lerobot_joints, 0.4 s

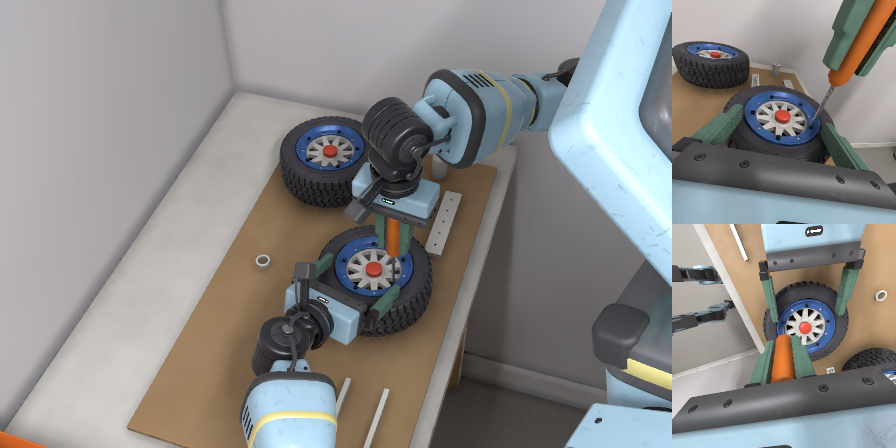R joints 97 11 -76 82 -99 101 146, 494 -15 183, 0 1 -100, 98 22 0, 22. L joints 66 31 -66 78 -51 43 -79, 537 15 98, 10 -96 -27, -99 -10 0, 110. Torso joints 487. Base. Camera 43 627 1078, 45 -51 -74, -78 -63 -4
{"right_j1.pos": 97.2, "right_j2.pos": 11.2, "right_j3.pos": -75.5, "right_j4.pos": 82.3, "right_j5.pos": -99.2, "right_j6.pos": 101.3, "right_j7.pos": 146.4, "right_grip.pos": 20, "left_j1.pos": 66.4, "left_j2.pos": 30.7, "left_j3.pos": -65.6, "left_j4.pos": 78.3, "left_j5.pos": -50.5, "left_j6.pos": 43.2, "left_j7.pos": -79.2, "left_grip.pos": 100, "t1.pos": 487.0, "forward.pos": 0.0, "left.pos": 0.0, "turn_left.pos": 0.0}

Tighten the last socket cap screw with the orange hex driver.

{"right_j1.pos": 100.0, "right_j2.pos": 11.8, "right_j3.pos": -79.1, "right_j4.pos": 82.2, "right_j5.pos": -95.9, "right_j6.pos": 98.7, "right_j7.pos": 98.3, "right_grip.pos": 12, "left_j1.pos": 66.5, "left_j2.pos": 30.5, "left_j3.pos": -66.1, "left_j4.pos": 77.8, "left_j5.pos": -50.9, "left_j6.pos": 43.3, "left_j7.pos": -78.9, "left_grip.pos": 100, "t1.pos": 487.1, "forward.pos": -0.1, "left.pos": -0.1, "turn_left.pos": 0.0}
